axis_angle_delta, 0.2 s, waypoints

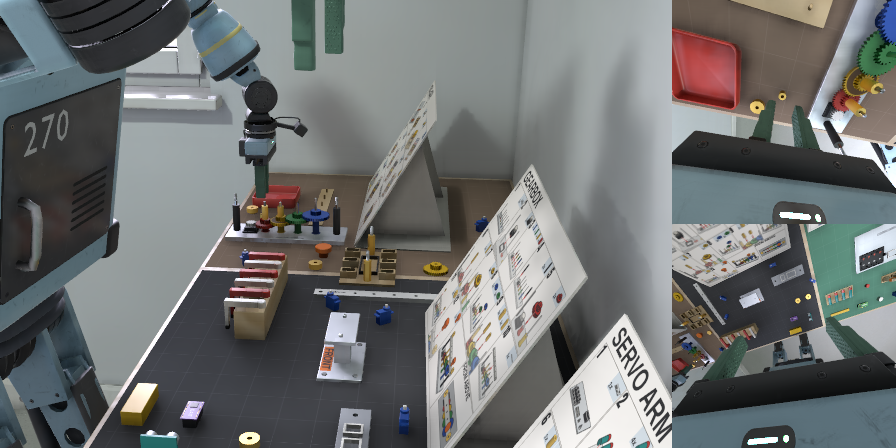R 430 -43 479, 0 0 -100, 0 -100 0, 110. L 107 679 70, 0 1 -100, 14 -99 -1, 25. Base. Camera 650 -871 600, -22 91 -35, 97 24 0

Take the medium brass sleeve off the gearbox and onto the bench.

right position: 0.0 0.0 0.0
left position: 1.6 -2.1 3.5; rotation: -0.82 0.56 0.11 0.1
